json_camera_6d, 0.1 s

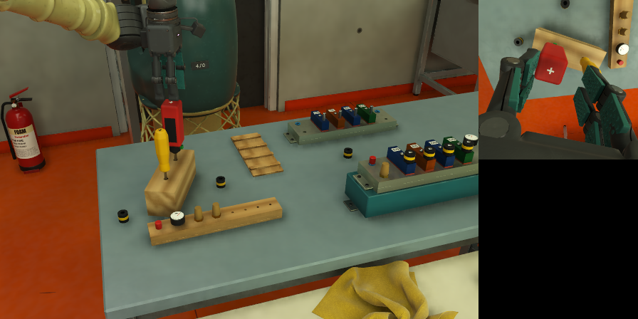R -154 -162 1057, 3 85 52, -14 52 -85, 55. Base. Camera 677, -2 -85 -52
{"arm": {"position": [-0.154, -0.162, 1.057], "rotation": [0.990, 0.049, -0.131, -0.137, 0.516, -0.845], "gripper": 0.055}, "base": [0.000, 0.000, 0.000]}

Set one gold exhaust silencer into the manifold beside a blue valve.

{"arm": {"position": [-0.137, -0.142, 1.014], "rotation": [0.997, 0.021, -0.077, -0.077, 0.526, -0.847], "gripper": 0.032}, "base": [0.000, 0.000, 0.000]}
